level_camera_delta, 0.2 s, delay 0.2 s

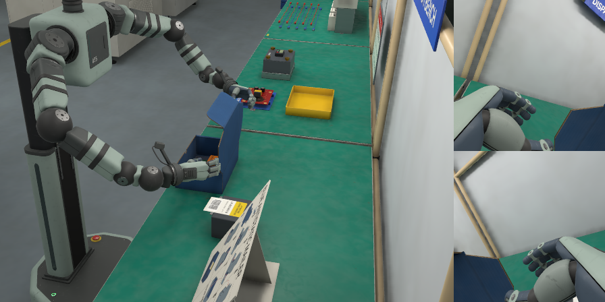R -43 756 1351, 35 21 91, 93 -11 -34, 40, tips 13 13 105, 18 66 105, 3 65 105, -10 66 103. L 72 759 1816, -8 22 -97, -99 8 10, 40, tips 12 -13 104, 17 -66 106, 4 -66 105, -10 -66 102. Base. Camera 940, 1 47 88, 100 -2 0

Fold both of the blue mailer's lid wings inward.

R518499515500500500491t500505500i500495500m500495500r500494500 L507500474500500500490t500495500i500506500m500505500r500505500 B500500500
